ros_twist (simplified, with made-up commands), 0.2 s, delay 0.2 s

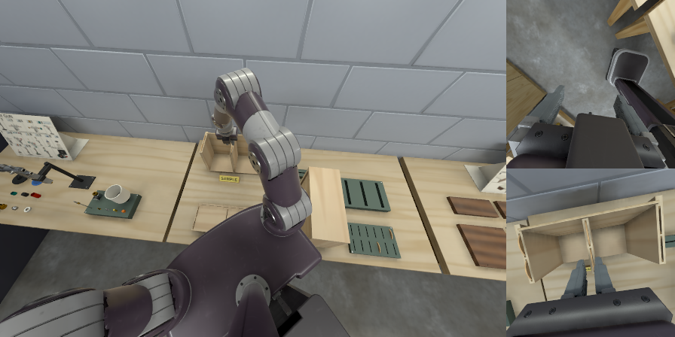R 515 -251 1058, 20 -16 -97, -62 -78 0, 18. L 105 463 1079, 0 0 -100, 1 -100 0, 94. Base. Head -34 60. Camera -3 -37 1741, 41 -28 -87, -57 -82 0

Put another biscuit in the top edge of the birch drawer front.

right_twist: {linear: {x: 0.004, y: 0.010, z: 0.002}, angular: {x: -0.01, y: 0.00, z: 0.00}}
right_gripper: {position: 0.019}
left_twist: {linear: {x: 0.004, y: 0.010, z: -0.005}, angular: {x: -0.01, y: 0.01, z: 0.00}}
left_gripper: {position: 0.094}
cmd_vel: {linear: {x: -0.026, y: -0.047}, angular: {z: -0.04}}
head: {pan: 0.00, tilt: 0.00}
